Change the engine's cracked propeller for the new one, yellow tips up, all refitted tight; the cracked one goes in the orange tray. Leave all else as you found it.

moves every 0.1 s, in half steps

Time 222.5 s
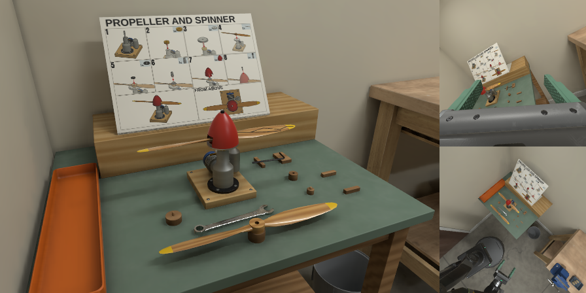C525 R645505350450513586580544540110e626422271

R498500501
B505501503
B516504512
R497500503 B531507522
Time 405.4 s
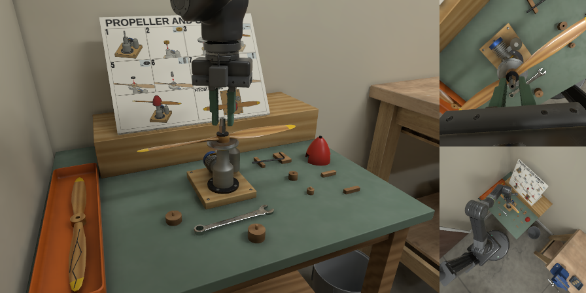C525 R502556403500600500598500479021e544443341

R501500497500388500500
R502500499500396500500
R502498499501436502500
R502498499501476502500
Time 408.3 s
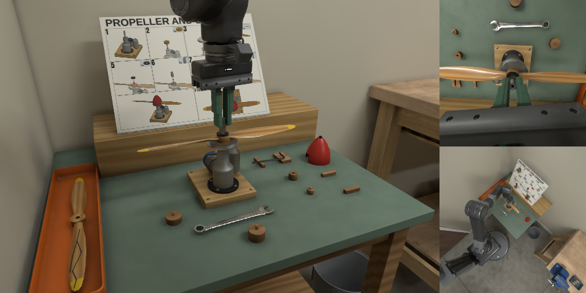C525 R501557403500600500408500462011e544443341

R502498499500612500500
R503498501501612502500
R503498501501612502500
R503498501500612500500
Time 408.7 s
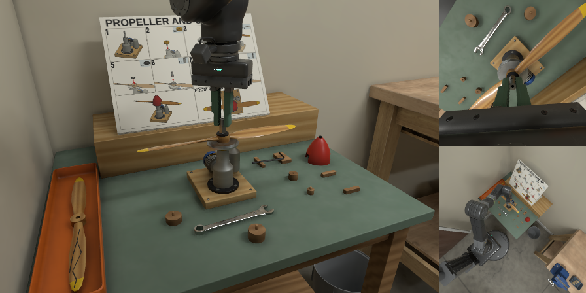C525 R501557403500600500406500533011e544443341

R503498501500612500500
R503498501501612502500
R504498500503612501500
R504498500502612499500
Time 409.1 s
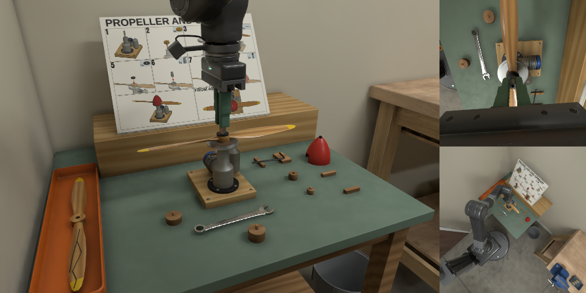C525 R501557403500600500461500592011e544443341

R504498498500612500500
R504498498500612500500
R504498498500604500514
R504498498500564500510
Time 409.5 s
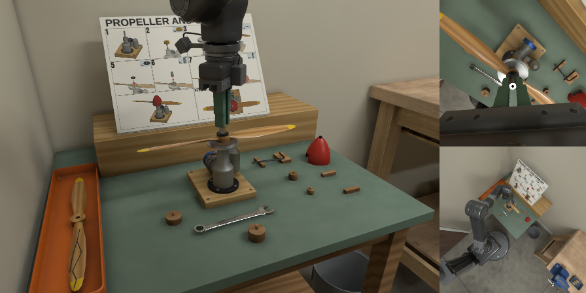C525 R501557403500600500546500589011e544443341

R504498498500524500500
hold
hold
hold
hold
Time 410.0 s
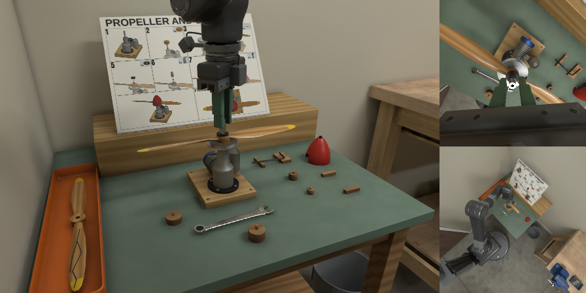C525 R502557403500600500550500587021e544443341

hold
R502500499500454500500
R502500499500408500500
R502498499500388500500
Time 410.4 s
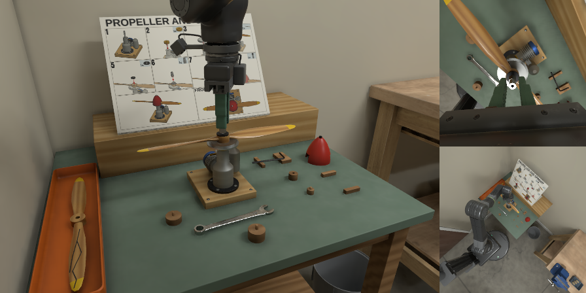C525 R501557403500600500508500600021e544443341

R502498499500388500500
R502498499500388500500
R502498499500388500500
R502498499500388500500
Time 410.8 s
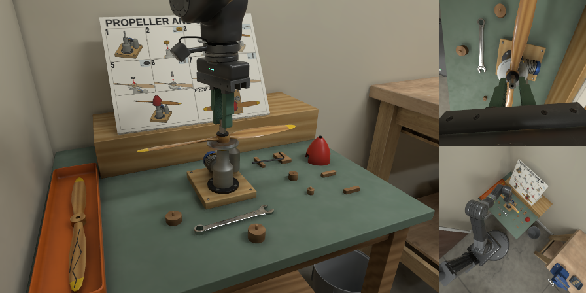C525 R501557403500600500432500573021e544443341

R504498498500388500500
R504498498500388500500
R502498499500388500500
R502498499500388500500
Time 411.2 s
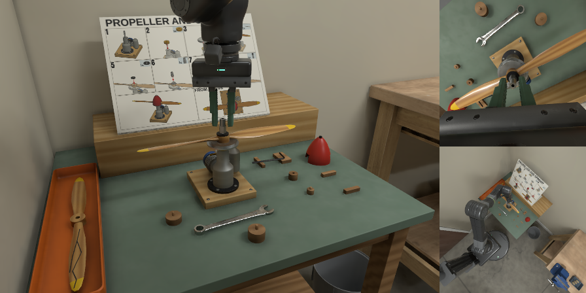C525 R501557403500600500400500498021e544443341

R501498497500388500500
R502498499500390500500
R502498499500390500500
R504500498500388500500
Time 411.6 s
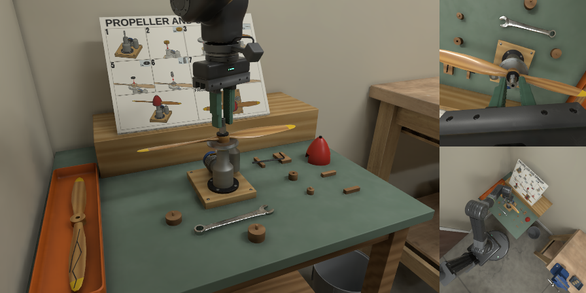C525 R501557403500600500433500425021e544443341

R504498498500388500500
R502498499500388500500
R502498499500388500500
R501498497502388499500
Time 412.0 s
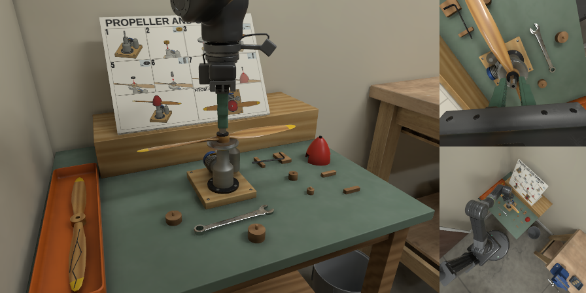C525 R501557403500600500511500401021e544443341

R502498499502388499500
R502498499500388500500
R502500499500388500500
R504498498500388500500
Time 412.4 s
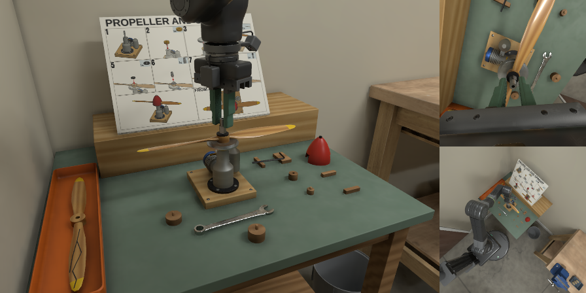C525 R501557403500600500581500441021e544443341

R503498497500388500500
R502498499500388500500
R502498499500388500500
R502498499500388500500
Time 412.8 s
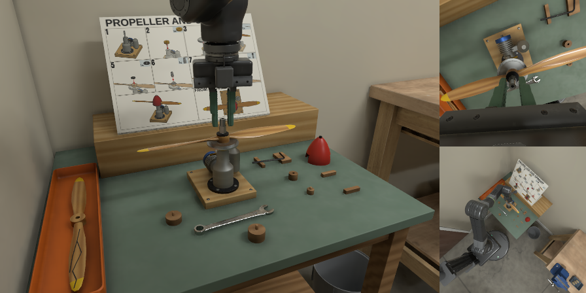C525 R501557403500600500598500520021e544443341

R502498499500396500500
R502498499500436500500
R502498499501476502500
hold
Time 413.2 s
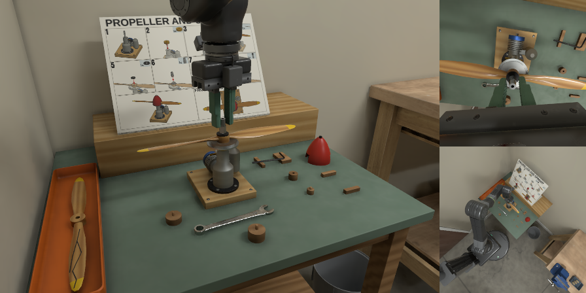C525 R501557403500600500582500557021e544443341

R504498498500500500479
hold
hold
hold
hold
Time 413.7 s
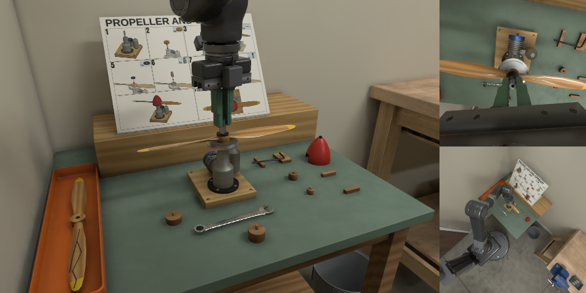C525 R501557403500600500582500557011e544443341

hold
R504500498500508500500
R504500498500546500500
R504500498500588500500
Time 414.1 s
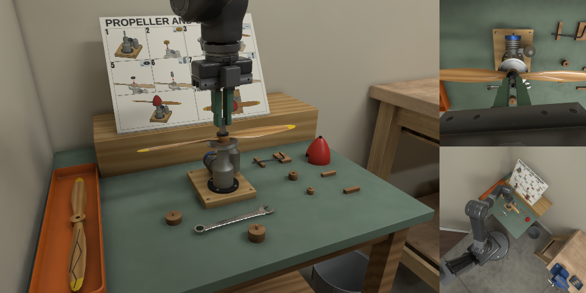C525 R501557403500600500593500536011e544443341

R504500498500608500500
R502500499500612500500
R502500499500612500500
R502500499500612500500
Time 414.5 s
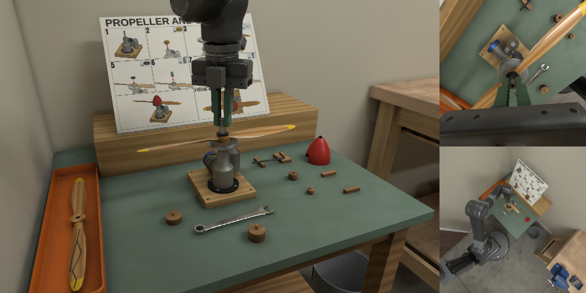C525 R501557403500600500594500465011e544443341

R502500499500612500500
R502500499500612500500
R502500499500612500500
R502500499500612500500
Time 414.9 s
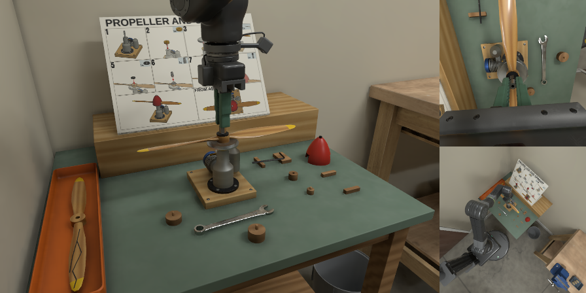C525 R501557403500600500527500404011e544443341

R502500499500612500500
R502500499500612500500
R502500499500612500500
R502500499500612500500
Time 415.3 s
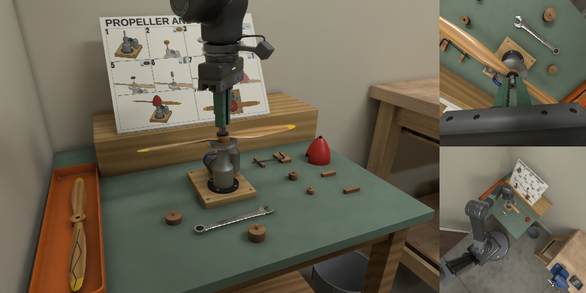C525 R501557403500600500447500415011e544443341

R502500499500610500500
R502500499500610500500
R502500499500612500500
R502500499500612500500
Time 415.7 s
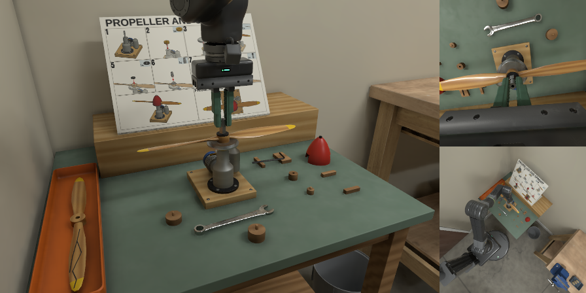C525 R501557403500600500402500482011e544443341

R503500501500612500500
R503500501500612500500
R503500501500612500500
R503500501500612500500
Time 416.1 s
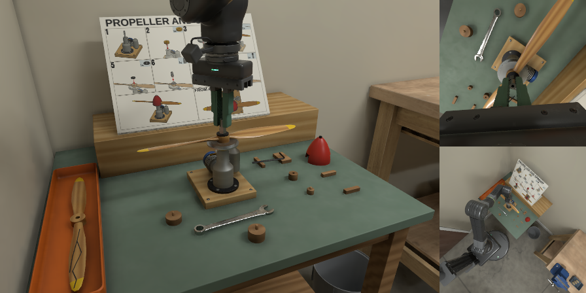C525 R501557403500600500414500552011e544443342

R503500501502612499500
R503500501502612499500
R502500499501612502500
R504500498501612502500
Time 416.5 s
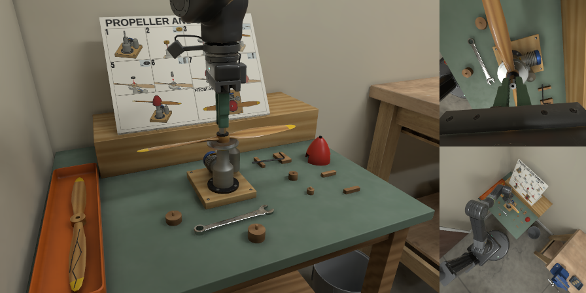C525 R501557403500600500491500600011e544443341

R504500498500612500500
R504500498500604500515
R504500498500566500510
hold
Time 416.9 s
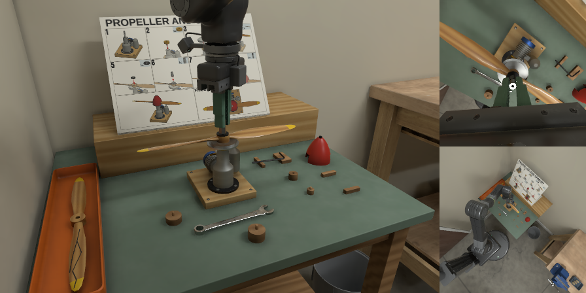C525 R501557403500600500549500587011e544443341

hold
hold
R502498499
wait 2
R502498499500458500500
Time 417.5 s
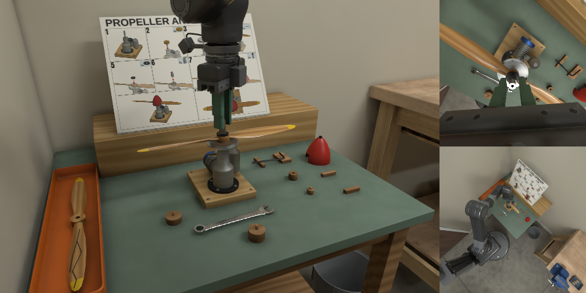C525 R501557403500600500549500587021e544443341

R502498499500416500500
R502498499500398500500
R502498499500398500500
R502498499500398500500
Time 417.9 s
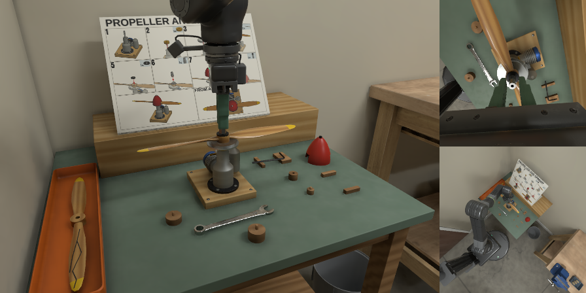C525 R501557403500600500483500599021e544443342

R504498498500396500500
R504498498500396500500
R502498499500398500500
R502498499500398500500
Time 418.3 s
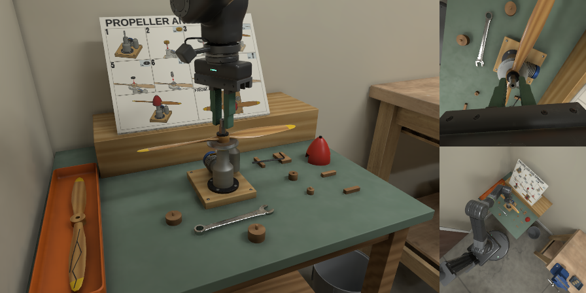C525 R501557403500600500419500559021e544443341

R501498497500396500500
R501498497500396500500
R502498499500398500500
R502498499500398500500
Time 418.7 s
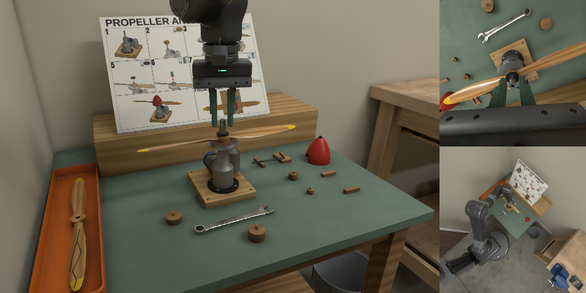C525 R501557403500600500400500496021e544443341

R504498498500396500500
R504498498500396500500
R502498499500404500500
R502498499500440500500
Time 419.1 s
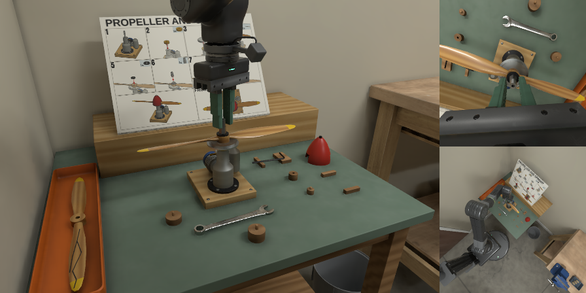C525 R501557403500600500437500422021e544443341

hold
hold
R502500499500500500479
hold
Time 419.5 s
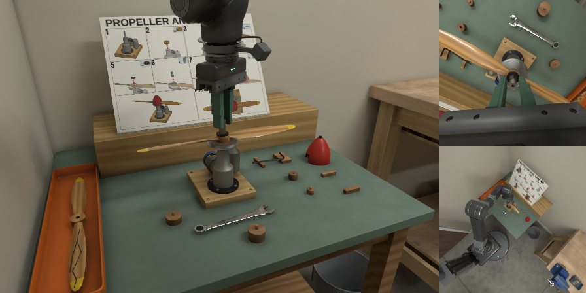C525 R501557403500600500445500417021e544443341

hold
hold
hold
hold
R502498499500508500500
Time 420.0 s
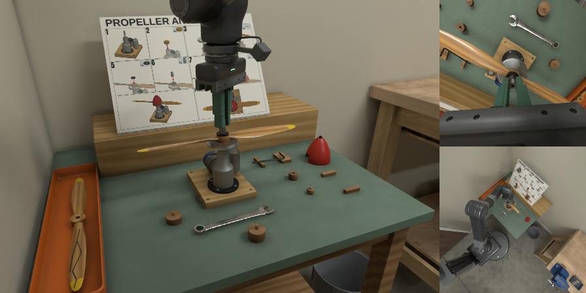C525 R501557403500600500444500417011e544443341

R502498499500542500500
R502498499500580500500
R504498498501600502500
R504498498501602502500
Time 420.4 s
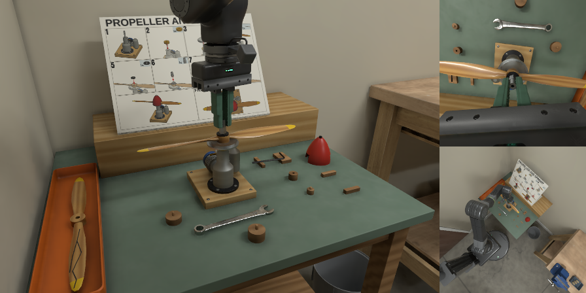C525 R501557403500600500411500454011e544443341

R502498499500602500500
R502498499500604500500
R502498499500604500500
R502498499500602500500
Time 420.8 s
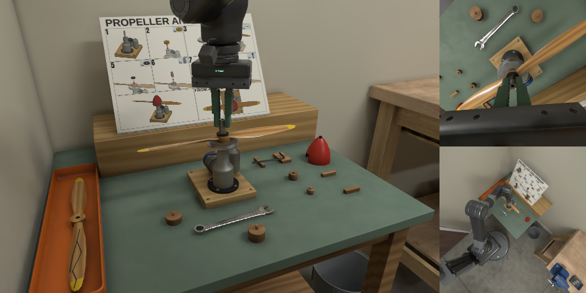C525 R501557403500600500404500528011e544443341

R502498499501602502500
R502498499501604502500
R502498499500604500500
R502498499500602500500
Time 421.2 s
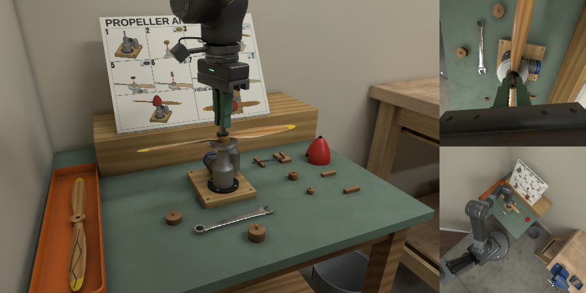C525 R501557403500600500451500587011e544443342

R502498499501602502500
R502498499501602502500
R502498499500604500500
R502498499500596500514
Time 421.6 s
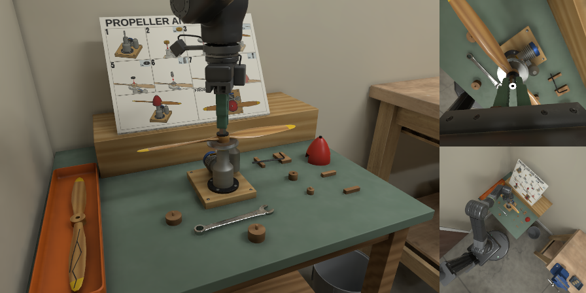C525 R501557403500600500524500597011e544443342

R502498499501560502510
R502498499501522502500
hold
hold
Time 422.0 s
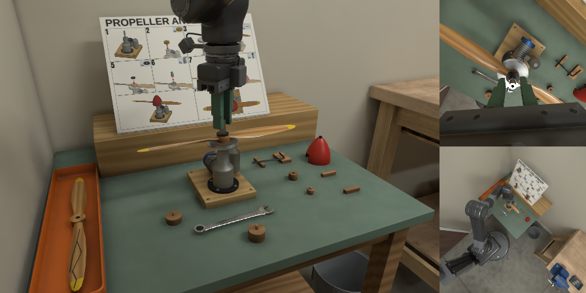C525 R501557403500600500549500587022e544443342

hold
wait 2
R501478497500492500505
R499460492501478502500
R492458482500448504500
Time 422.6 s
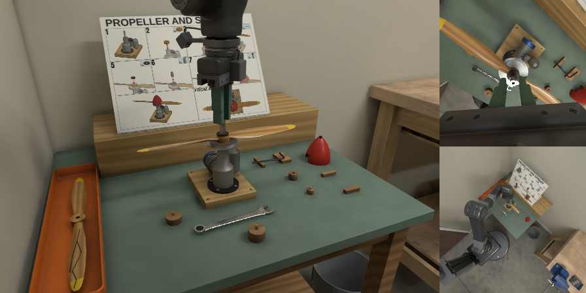C525 R501555402500600500545500589021e546442340

R488468472498418505500
R488484466497400503500
R489496459494396502500
R490512454492394501500
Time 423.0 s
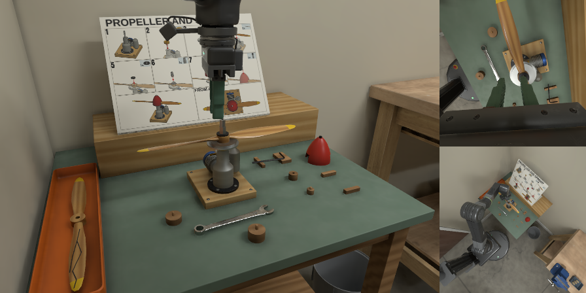C525 R498550395498600496476503597026e547439336

R493524453489394500500
R500534452488394498500
R503540451488396497500
R508546453487396495500
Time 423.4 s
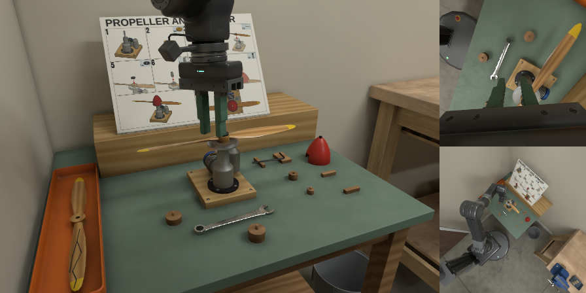C525 R497557385505599489415510551026e542442335

R510550457484396494500
R514550461481396491500
R518550464480396489500
R522550469479396487500
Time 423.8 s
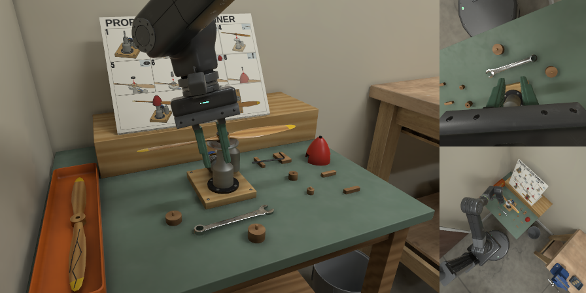C525 R499568377522596486405518475026e533448336

R523550473480398483500
R523550482478400479500
R524546490477400475500
R523544497477402471500
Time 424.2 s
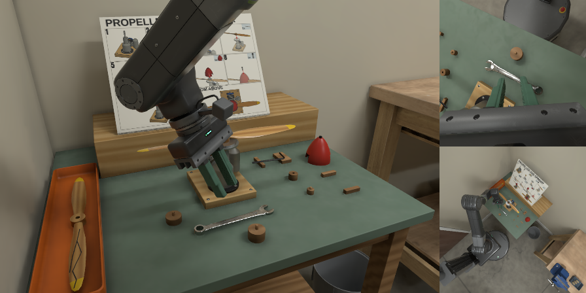C525 R504579373544589495452519414026e522456334

R520540502477404466500
R515538509478408464500
R510534513483418464500
R505528513488436471500
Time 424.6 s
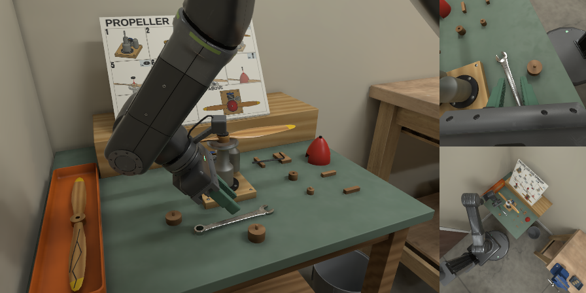C525 R506586374561578515514508401026e511467331

R502518510493456479500
R502508506498476490500
hold
R502500499500500500500
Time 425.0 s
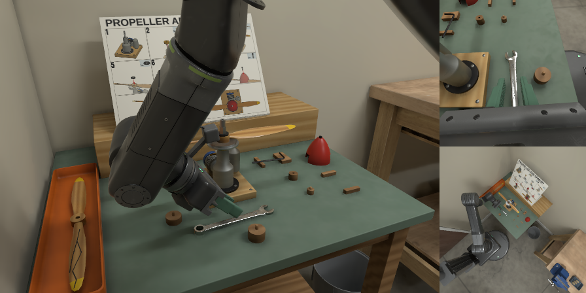C525 R507590376565571529541500409026e508471329

hold
hold
R507512501
R512524502
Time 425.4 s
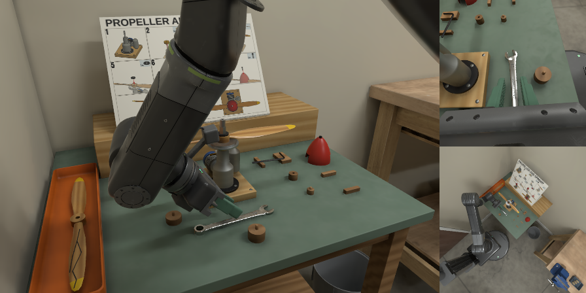C525 R507591376565570529541500409026e507472330

R510528502
R504522500
R504512498
hold
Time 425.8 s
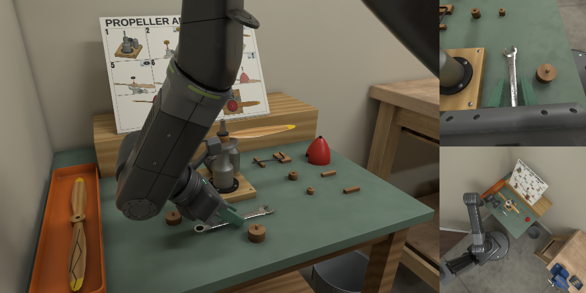C525 R508596377565570529541500409026e505475331

hold
R502498499500500500474
hold
hold
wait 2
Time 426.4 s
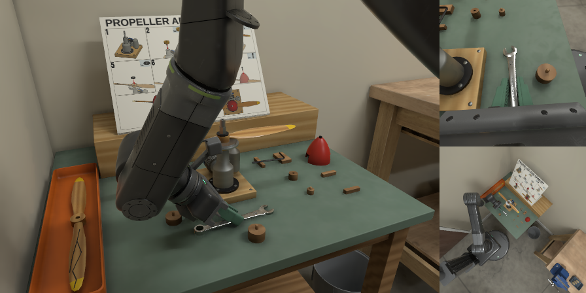C525 R508596377565570529541500409013e505475331

hold
hold
R502488499
R502478499
R504474498
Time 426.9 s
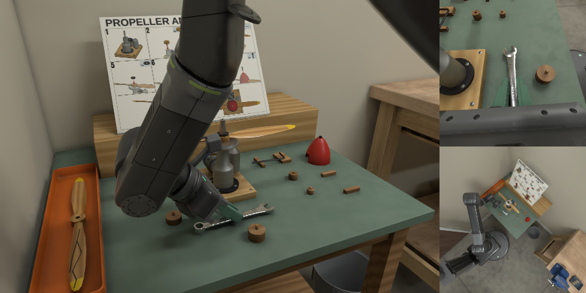C525 R508594377565570529541500409012e506473331

R504478498
R502486499
hold
hold
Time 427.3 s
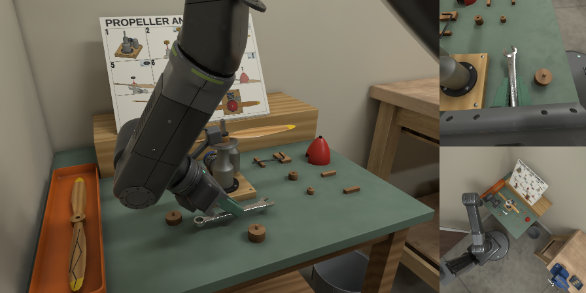C525 R508591377565570529541500409012e507471330

R500478494499488503500
R496452491499472503500
R491426484501454502500
R490412480503444501500
